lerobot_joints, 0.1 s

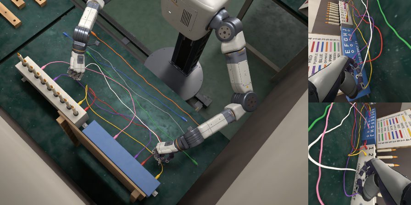R joints 33 41 -34 99 46 -53 -44, 640 -237 64, 55 -25 -80, 43 90 0, 1, tips 16 35 106, 19 58 108, 7 45 62, -10 43 56, -22 41 51. L joints 30 52 -27 88 69 -47 -72, 652 381 65, 59 28 -76, -39 92 4, 1, tips 18 -34 107, 20 -56 109, 6 -45 63, -11 -43 56, -22 -42 51. Torso joints 636. Base. Camera 933 434 1490, -31 -18 -93, -68 73 9
{"right_j1.pos": 32.7, "right_j2.pos": 41.3, "right_j3.pos": -33.8, "right_j4.pos": 99.1, "right_j5.pos": 45.9, "right_j6.pos": -53.5, "right_j7.pos": -43.9, "right_grip.pos": 1, "right_thumb_x.pos": 16.0, "right_thumb_y.pos": 35.4, "right_thumb_z.pos": 106.3, "right_index_x.pos": 18.8, "right_index_y.pos": 57.6, "right_index_z.pos": 108.2, "right_middle_x.pos": 6.5, "right_middle_y.pos": 45.3, "right_middle_z.pos": 62.4, "right_ring_x.pos": -10.0, "right_ring_y.pos": 43.3, "right_ring_z.pos": 55.8, "right_little_x.pos": -21.8, "right_little_y.pos": 41.4, "right_little_z.pos": 50.8, "left_j1.pos": 30.1, "left_j2.pos": 52.1, "left_j3.pos": -26.7, "left_j4.pos": 87.5, "left_j5.pos": 69.0, "left_j6.pos": -46.9, "left_j7.pos": -72.2, "left_grip.pos": 1, "left_thumb_x.pos": 17.5, "left_thumb_y.pos": -34.4, "left_thumb_z.pos": 106.9, "left_index_x.pos": 20.1, "left_index_y.pos": -56.1, "left_index_z.pos": 108.8, "left_middle_x.pos": 6.4, "left_middle_y.pos": -44.6, "left_middle_z.pos": 63.0, "left_ring_x.pos": -10.5, "left_ring_y.pos": -43.2, "left_ring_z.pos": 55.8, "left_little_x.pos": -22.2, "left_little_y.pos": -41.9, "left_little_z.pos": 51.1, "t1.pos": 636.2, "forward.pos": 0.0, "left.pos": 0.0, "turn_left.pos": 0.0}

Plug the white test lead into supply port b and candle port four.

{"right_j1.pos": 36.3, "right_j2.pos": 39.3, "right_j3.pos": -37.0, "right_j4.pos": 94.5, "right_j5.pos": 52.7, "right_j6.pos": -49.7, "right_j7.pos": -55.6, "right_grip.pos": 0, "right_thumb_x.pos": 19.0, "right_thumb_y.pos": 50.9, "right_thumb_z.pos": 97.3, "right_index_x.pos": 21.4, "right_index_y.pos": 43.4, "right_index_z.pos": 98.9, "right_middle_x.pos": 6.6, "right_middle_y.pos": 45.3, "right_middle_z.pos": 62.3, "right_ring_x.pos": -10.1, "right_ring_y.pos": 43.5, "right_ring_z.pos": 55.7, "right_little_x.pos": -21.1, "right_little_y.pos": 40.7, "right_little_z.pos": 51.4, "left_j1.pos": 33.2, "left_j2.pos": 50.2, "left_j3.pos": -27.1, "left_j4.pos": 81.0, "left_j5.pos": 79.0, "left_j6.pos": -48.4, "left_j7.pos": -89.3, "left_grip.pos": 0, "left_thumb_x.pos": 18.5, "left_thumb_y.pos": -42.4, "left_thumb_z.pos": 102.9, "left_index_x.pos": 20.1, "left_index_y.pos": -48.1, "left_index_z.pos": 103.8, "left_middle_x.pos": 6.4, "left_middle_y.pos": -45.6, "left_middle_z.pos": 62.0, "left_ring_x.pos": -10.8, "left_ring_y.pos": -43.5, "left_ring_z.pos": 55.6, "left_little_x.pos": -22.2, "left_little_y.pos": -41.9, "left_little_z.pos": 50.1, "t1.pos": 636.2, "forward.pos": 0.0, "left.pos": 0.0, "turn_left.pos": 0.0}
